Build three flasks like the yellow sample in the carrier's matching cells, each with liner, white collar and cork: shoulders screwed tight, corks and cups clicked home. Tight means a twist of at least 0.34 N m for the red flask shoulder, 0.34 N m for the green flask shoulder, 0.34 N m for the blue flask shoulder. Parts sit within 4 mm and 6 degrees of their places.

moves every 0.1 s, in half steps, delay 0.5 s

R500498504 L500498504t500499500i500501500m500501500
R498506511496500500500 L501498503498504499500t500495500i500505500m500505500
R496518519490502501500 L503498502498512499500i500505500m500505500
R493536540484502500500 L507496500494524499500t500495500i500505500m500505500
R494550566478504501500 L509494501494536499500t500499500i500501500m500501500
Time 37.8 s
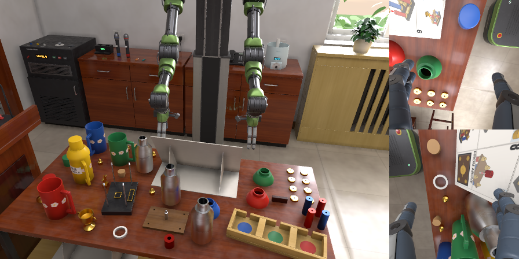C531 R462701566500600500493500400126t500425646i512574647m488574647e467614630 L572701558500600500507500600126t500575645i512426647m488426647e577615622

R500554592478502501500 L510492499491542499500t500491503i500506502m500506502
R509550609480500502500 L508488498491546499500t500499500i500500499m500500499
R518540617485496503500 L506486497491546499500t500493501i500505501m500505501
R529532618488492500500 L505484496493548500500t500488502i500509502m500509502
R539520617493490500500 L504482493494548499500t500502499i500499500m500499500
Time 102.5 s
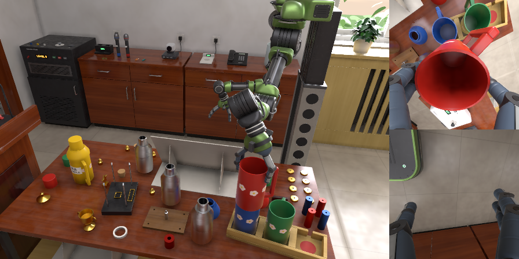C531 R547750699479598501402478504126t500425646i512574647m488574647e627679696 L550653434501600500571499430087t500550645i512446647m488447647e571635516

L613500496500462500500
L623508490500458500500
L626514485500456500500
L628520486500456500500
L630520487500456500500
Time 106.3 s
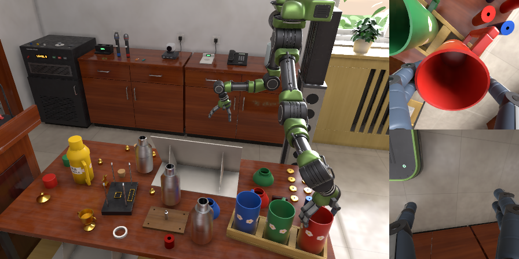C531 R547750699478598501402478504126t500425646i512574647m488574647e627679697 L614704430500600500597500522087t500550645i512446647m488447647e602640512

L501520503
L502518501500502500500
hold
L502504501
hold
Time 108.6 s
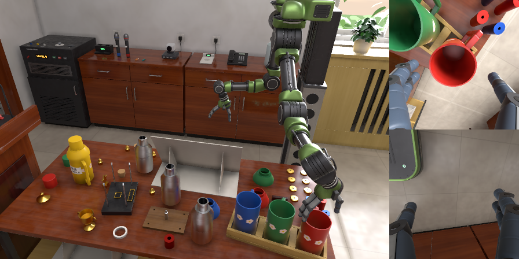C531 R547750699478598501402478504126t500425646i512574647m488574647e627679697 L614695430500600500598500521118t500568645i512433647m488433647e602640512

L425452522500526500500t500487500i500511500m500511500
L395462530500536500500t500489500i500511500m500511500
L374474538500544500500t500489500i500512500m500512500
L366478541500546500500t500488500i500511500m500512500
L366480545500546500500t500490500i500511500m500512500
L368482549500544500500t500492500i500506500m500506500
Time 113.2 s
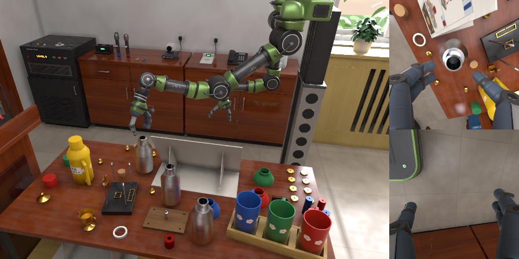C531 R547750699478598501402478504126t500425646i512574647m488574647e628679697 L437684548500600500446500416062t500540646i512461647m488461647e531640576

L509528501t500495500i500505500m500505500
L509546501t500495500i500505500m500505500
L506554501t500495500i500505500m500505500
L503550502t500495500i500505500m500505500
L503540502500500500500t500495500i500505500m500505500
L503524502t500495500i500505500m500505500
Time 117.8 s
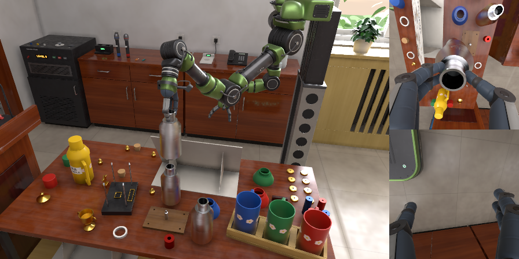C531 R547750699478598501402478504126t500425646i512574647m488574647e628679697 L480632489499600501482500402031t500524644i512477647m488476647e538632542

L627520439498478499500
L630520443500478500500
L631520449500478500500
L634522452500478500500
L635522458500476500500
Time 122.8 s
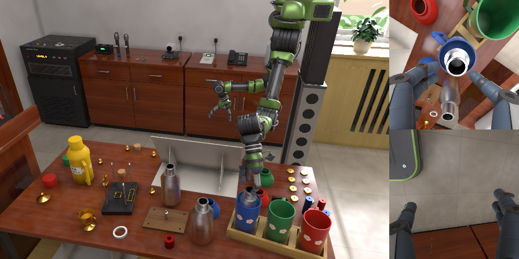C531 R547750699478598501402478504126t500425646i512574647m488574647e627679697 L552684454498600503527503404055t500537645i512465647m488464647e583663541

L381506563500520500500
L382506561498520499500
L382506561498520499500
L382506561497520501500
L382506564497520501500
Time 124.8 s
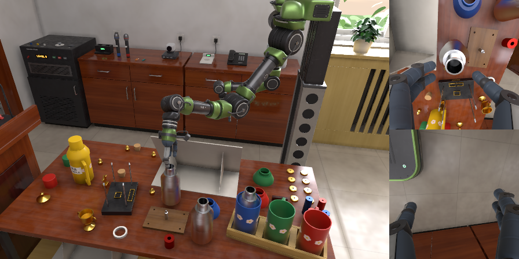C531 R547750699478598501402478504126t500425646i512574647m488574647e628679697 L476686493500600500484500401062t500540646i512461647m488461647e550653554

L502524501t500495500i500505500m500505500
Lt500495500i500505500m500505500
Lt500495500i500505500m500505500
Lt500499500i500505500m500505500
L503498502t500501500i500501500m500505500
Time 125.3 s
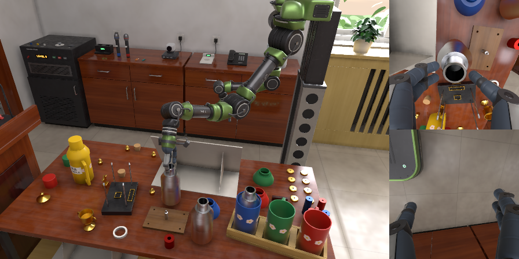C531 R547750699479598501402478504126t500425646i512574647m488574647e627679697 L476695493500600501484501401048t500533646i512468647m488468647e551654555

Lm500505500
Li500499500m500505500
Lt500488497i500508498m500507498
L502496501t500479493i500515495m500513495
L503492499t500474490i500519494m500518493
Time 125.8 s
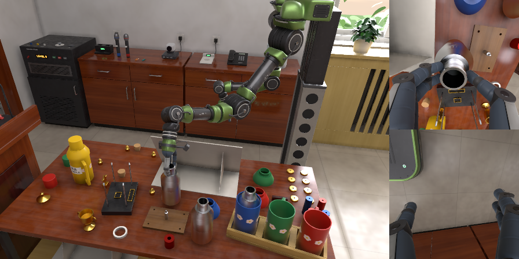C531 R547750699478598501402478504126t500425646i512574647m488574647e627679697 L476698493500600500484500401036t500528646i512474647m488474647e552654555

L508472498500498500500i500519494
L516446493500494500500t500476491i500520494m500519493
L538418483500482500500t500473489i500523492m500522492
L560400468500470500500t500471487i500525490m500524490
L579390455500464500500t500469486i500526490m500525490
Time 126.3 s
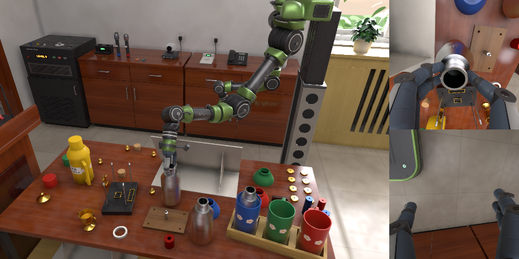C531 R547750699478598501402478504126t500425646i512574647m488574647e627679697 L476698493500600501484500401033t500526645i512476646m488477647e552654555

L586390450500464500500
L590390448500468500500t500470487
L590392448500472500500
L593394447501480498500
L595396446501486498500
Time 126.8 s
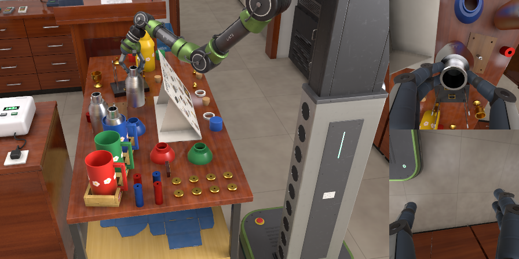C535 R648764669494598521472478593126t500425646i512574647m488574647e672693592 L429700662500600500404500473032t500525644i512476646m488477646e512668616

L481396390499492498500
L482400388
L484404384
L487412381
L489418374498498501500
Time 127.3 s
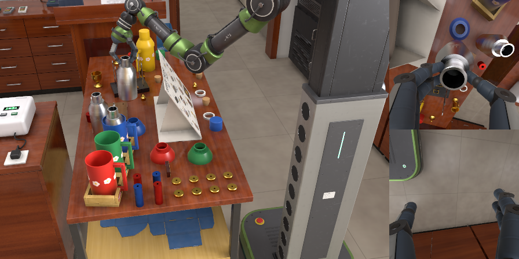C535 R648764669494598521472478593126t500425646i512574647m488574647e672693592 L424679642500600501411501454032t500525644i512476646m488477646e506665612

L492424372498494501500
L494434365500490500500
L494444362500486500500
L496456358500480500500
L497468357500476500500
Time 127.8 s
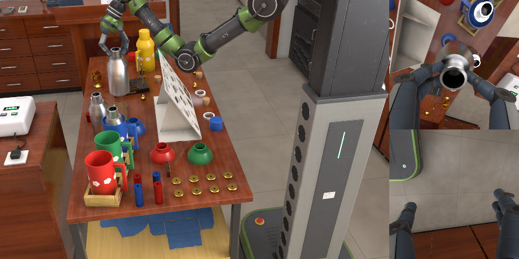C535 R648764669494598521472478593126t500425646i512574647m488574647e672693592 L420660619501600501412501452032t500525644i512476646m488477646e497660604

L500480354500470500500
L500496354500468500500
L500516357500464500500m500526489
L501538361498464501500
L502562374498464501500
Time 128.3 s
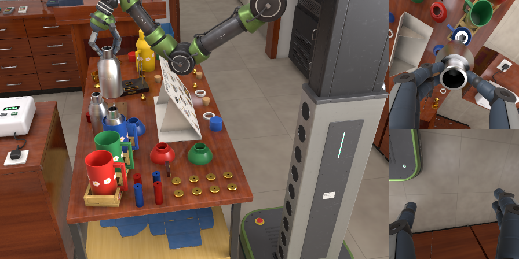C535 R648764669494598521472478593126t500425646i512574647m488574647e672693592 L418649592500600501417501445032t500525644i512476646m488477646e490657592

L503578391498468501500
L503580421500476500500
L504568449500486500500
L503544473
hold
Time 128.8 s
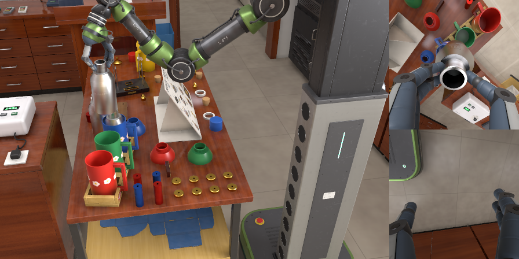C535 R648764669494598521472478593126t500425646i512574647m488574647e672693592 L417651563500600501432501427032t500525644i512476646m488478646e488656577

hold
hold
hold
L502506499500500497500
L500514500502500496500
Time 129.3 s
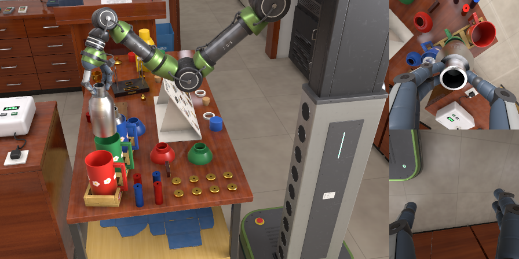C535 R648764669494598521472478593126t500425646i512574647m488574647e672693593 L417665550500600501442501418032t500525644i512476646m488478646e494663570

L500522500
L502528499
L503550497t500471488i500527489
L503574497
L504594499
L504602499
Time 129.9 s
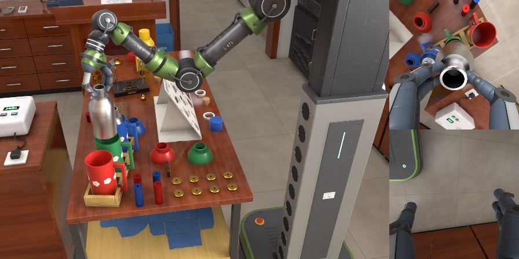C535 R648764669494598521472478593126t500425646i512574647m488574647e672693593 L416667550501600501442502418032t500525644i512476646m488478646e494663570

L504606499
L503606497
L503604497
L503600497
L503578500
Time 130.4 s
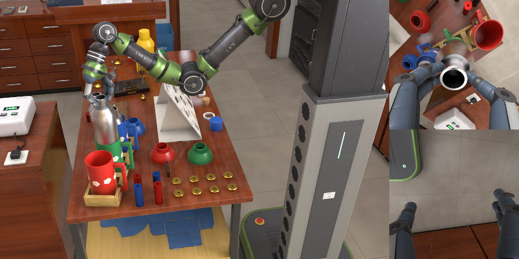C535 R648764669494598521472478593126t500425646i512574647m488574647e672693593 L416678550502600502442503418032t500525644i512476646m488478646e499667571

L503552500
L503524500
hold
hold
hold
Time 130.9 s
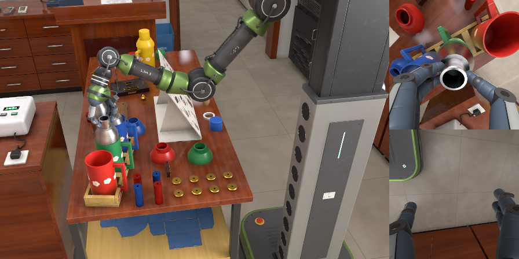C535 R648764669494598521472478593126t500425646i512574647m488574647e672693593 L416701550502600502442503418032t500525644i512476646m488478646e506674571

Lt500485496i500514496m500514496
Lt500500501i500501500m500501500
L502496499t500501500i500499500m500499500
L502490499t500502499i500497500m500497500
L502466499t500503499i500496500m500496500
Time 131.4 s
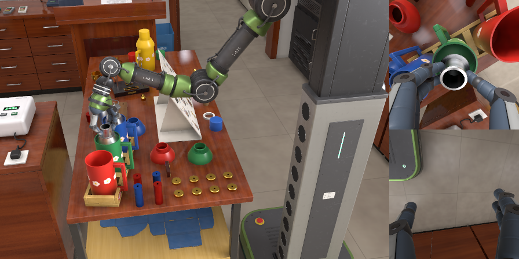C535 R649764669494598521472478593126t500425646i512574647m488574647e672693593 L416708550502600502442503418031t500525644i512476646m488478646e508675572

L501438502t500508500i500492500m500489500
L496412517500502500500t500513501i500488500m500486500
L489406539500506500500t500509501
L478430572500512500500
L469464599500518500500
L464496617500522500500
L462510624501522502500
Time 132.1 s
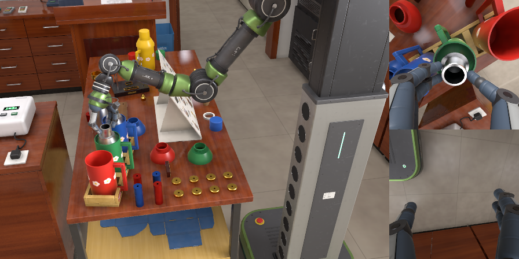C535 R648764669494598521472478593126t500425646i512574647m488574647e672693593 L416703550502600502442502418042t500531644i512471647m488472647e507674572

L463516625501522502500
L462516624500522503500
L462518624500522503500
L460518625500522503500
L460518625500522503500
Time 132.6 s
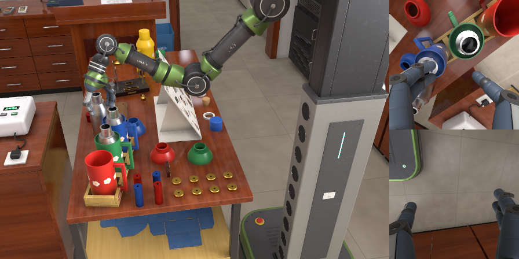C535 R648764669494598521472478593126t500425646i512574647m488574647e672693593 L411692565502600501436502424061t500540645i512461647m488461647e501670577

L463516625500522503500
L463516622500522503500
L464514617500522503500
L471512597500518503500
L479508574500514503500
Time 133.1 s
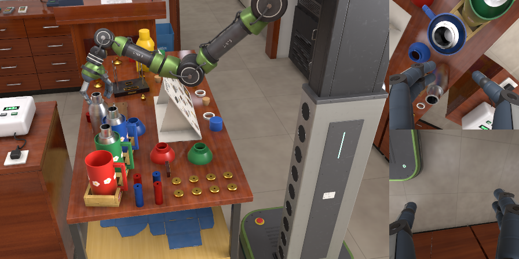C535 R648764669494598521472478593126t500425646i512574647m488574647e672693592 L403696590501600501424501434062t500540645i512461647m488461647e497665588

L490504543
L496500520
hold
hold
hold
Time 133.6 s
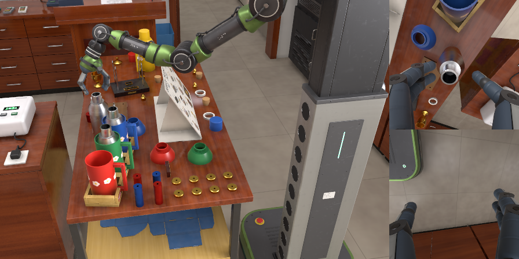C535 R648764669494598521472478593126t500425646i512574647m488574647e672693592 L395699615500600499415500447062t500540645i512461647m488461647e492657599

L500512497502500499500t500495500i500505500m500505500
L500528497
L500546497502502499500t500495500i500505500m500505500
L503554497t500495500i500505500m500505500
L503550497t500495500i500505500m500505500
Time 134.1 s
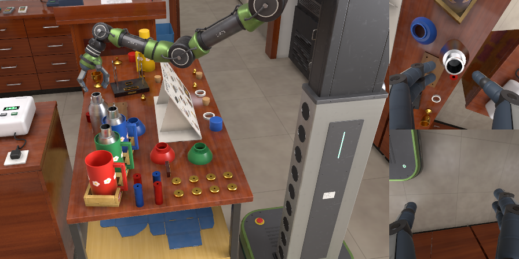C535 R648764669494598521472478593126t500425646i512574647m488574647e672693592 L394700621499600500414499450062t500540645i512461647m488461647e491654602

L503540497t500495500i500505500m500505500
L503524497t500495500i500505500m500505500
Lt500495500i500505500m500505500
Lt500495500i500505500m500505500
Lt500499500i500505500m500505500
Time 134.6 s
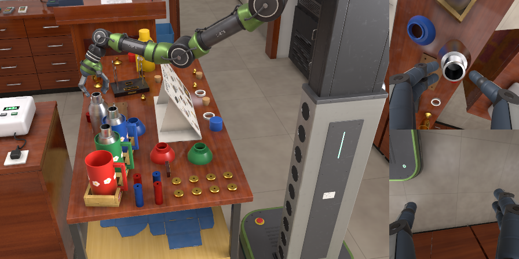C535 R648764669494598521472478593126t500425646i512574647m488574647e672693592 L393708620501600500413501450049t500533646i512467647m488467647e490654601

Lt500501500i500502500m500502500
Lt500487496i500509497m500509497
Lt500474490i500517494m500517494
L502494499t500466484i500524491m500524491
L502480499t500468485m500524491
L500458497i500525491m500525491
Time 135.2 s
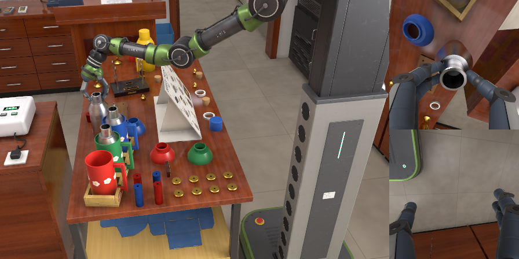C535 R648764669494598521472478593126t500425646i512574647m488574647e672693592 L393712620500600500413500450037t500528646i512474647m488474647e491654601

L495426486500496500500
L487400466500490500500
L480380443500484500500
L477378425500480500500
L479382409500478500500
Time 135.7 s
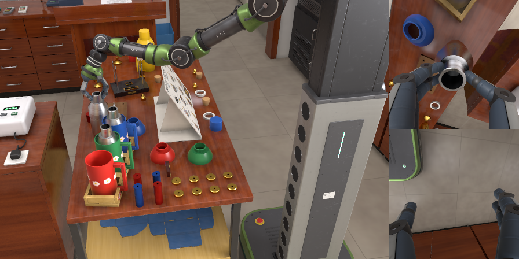C535 R648764669494598521472478593126t500425646i512574647m488574647e672693592 L393711620500600500413500450032t500524644i512475646m488475646e491654601

L486390401500478500500
L490394394500478500500
L498398391500478500500
L504402385500478500500
L511406382500478500500
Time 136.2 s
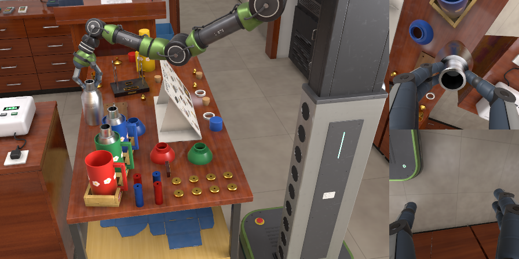C535 R648764669494598521472478593126t500425646i512574647m488574647e672693592 L390691612500600500418500443032t500524644i512475646m488475646e487650599

L517410379500480500500
L522414380500482500500
L528422377500482500500
L534428375499484498500t500470487m500526490
L540436370499486498500
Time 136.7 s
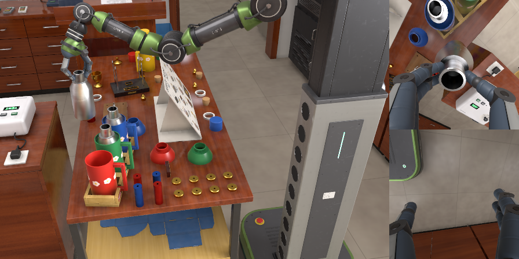C535 R648764669494598521472478593126t500425646i512574647m488574647e672693592 L388671590500600501428500431032t500524644i512475646m488475646e482645591

L545446368500486500500
L549462364500488500500
L552478365500488500500
L555500365500488500500
L557524371500486500500
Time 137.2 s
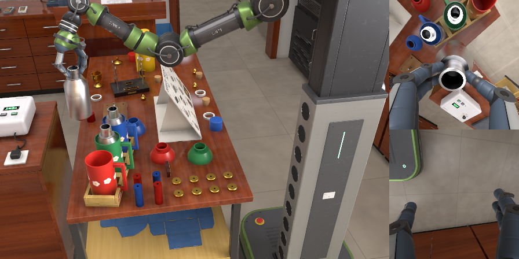C535 R648764669494598521472478593126t500425646i512574647m488574647e672693592 L392655566500600501437500422032t500524644i512475646m488475646e479642579

L559548379500484500500
L563568392499480498500
L563572414499478498500
L558564439499478498500
L542542463500482500500
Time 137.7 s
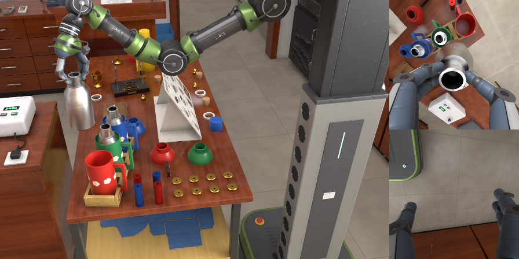C535 R648764669494598521472478593126t500425646i512574647m488574647e672693592 L401650538500600501444501417032t500524644i512475646m488475646e481643565

L525522483
hold
L506500498
hold
hold
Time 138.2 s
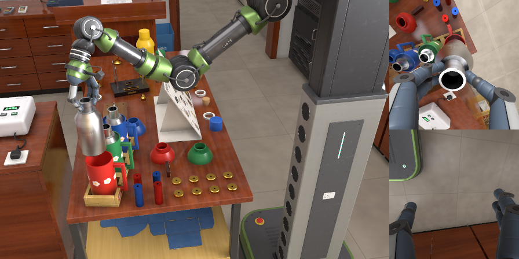C535 R648764669494598521472478593126t500425646i512574647m488574647e672693593 L413664519500600501456501410032t500524644i512475646m488475646e489654556

L504504499502500499500
L504514499504500499500
L504522499
L502528499
L502550499
L503574500
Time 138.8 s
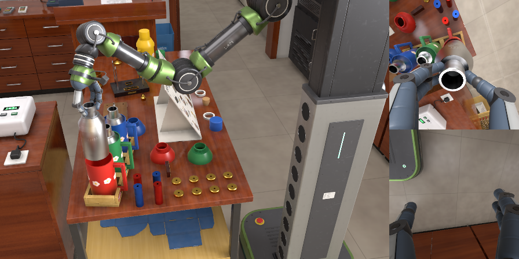C535 R648764669494598521472478593126t500425646i512574647m488574647e672693593 L415666518500600501459501409032t500524644i512475646m488475646e491656555

L503596500
L503602500500500500500
L503606500
L504606499
L504606499
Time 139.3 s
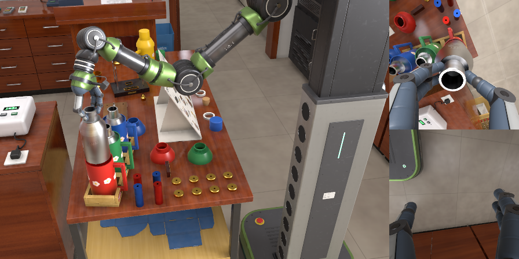C535 R648764669494598521472478593126t500425646i512574647m488574647e672693593 L415671518501600503459503409032t500524644i512475646m488475646e493658555

L504600499t500471488i500525490
L503578500
L503552500
L502524499
hold
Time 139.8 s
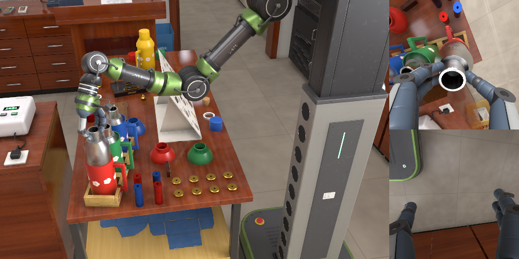C535 R648764669494598521472478593126t500425646i512574647m488574647e672693593 L415692518501600503459503409032t500524644i512475646m488475646e499665557

hold
hold
hold
hold
L503498500
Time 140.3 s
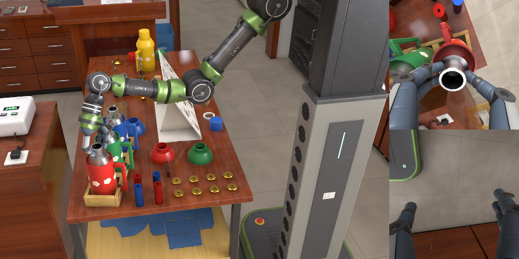C535 R648764669494598521472478593126t500425646i512574647m488574647e672693593 L415707518501600503459503409032t500524644i512476646m488475646e502668558

L503500500
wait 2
Lt500485495i500513496m500514496
Lt500499500i500501500m500501500
L502496499t500501500i500499500m500499500
L502490499t500502500i500497500m500497500
L500464500t500503500i500497500m500496500
L497438505t500508500i500492500m500492500
L476430524498506501500t500517501i500484500m500485500
L449444547498512501500t500518501i500482500m500483500
L422474568497518500500
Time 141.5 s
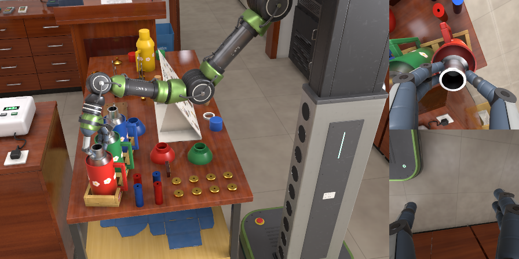C535 R649764669494598521472478593126t500425646i512574647m488574647e672693593 L415707518501600503459503409036t500526645i512474646m488474647e502668558

L410500579496520501500
L420512570496518501500
L439512555497514503500t500501500
L465506533t500501500
hold
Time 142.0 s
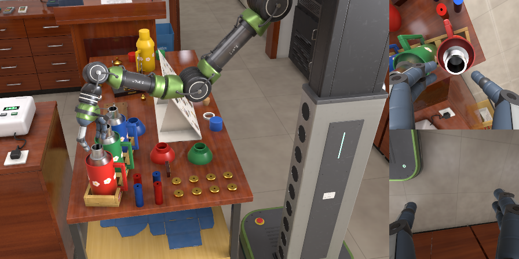C535 R649764669494598521472478593126t500425646i512574647m488574647e672693593 L412698521500600502457502410065t500541646i512460647m488460647e499665559

hold
hold
hold
B501500500
B505500500
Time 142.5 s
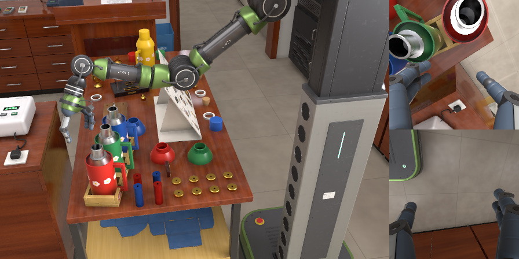C535 R648764669494598521472478593126t500425646i512574647m488574647e672693593 L396699534501600500447500415077t500548646i512453646m488453647e490657564

B512500500
B519500500
B525500500
B530500500
B536500500
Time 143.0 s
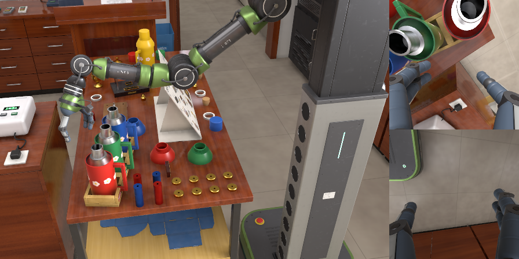C535 R648764669494598521472478593126t500425646i512574647m488574647e672693593 L396699535500600500447500415078t500548646i512453646m488453647e489657565

B542500500
B547500500
B551501500
B556501500
B560500500
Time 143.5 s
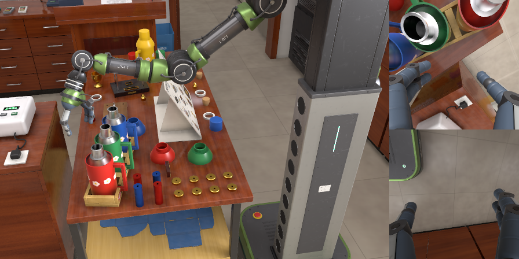C535 R647764681494598521472478593126t500425646i512574647m488574647e671693602 L394699546500600500447500415078t500548646i512453646m488453647e488657574

B564500500
B566500500
B569501500
B571500500
B572500500
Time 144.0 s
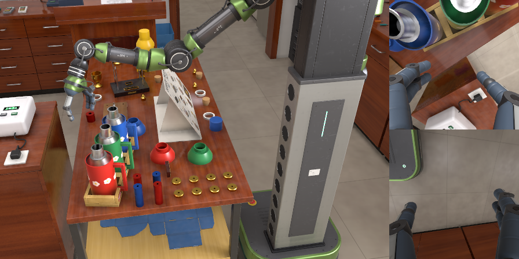C535 R643763706494598521472478593126t500425646i512574647m488574647e667693626 L390699572500600500447500415078t500548646i512453646m488453647e484657599

B572500500
B573501500
B573501500
B572500500
B570500500
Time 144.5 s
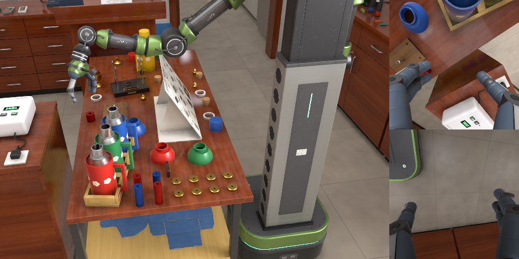C535 R637764741494598521472478593126t500425646i512574647m488574647e661693660 L385699606500600500447500415078t500548646i512453646m488453647e479657632

B568500500
B565501500
B561500500
B558500500
B554500500
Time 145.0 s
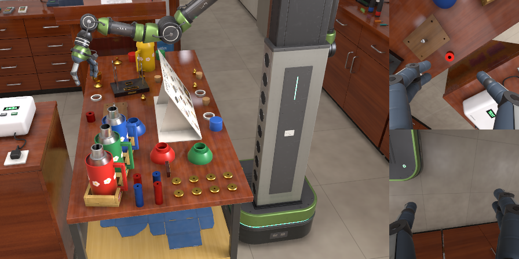C535 R632764777494598521472479593126t500425646i512574647m488574647e656693697 L379700643500600500447500415078t500548646i512453646m488453647e473657669

B550501500
B544501500
B539500500
B534500500
B528500500
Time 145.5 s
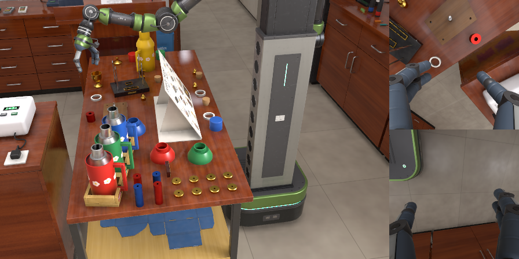C535 R627764809494598521472478593126t500425646i512574647m488574647e651693729 L374699675500600500447500415078t500548646i512453646m488453647e468657701

B522500500
B515500500
B509500500
hold
hold
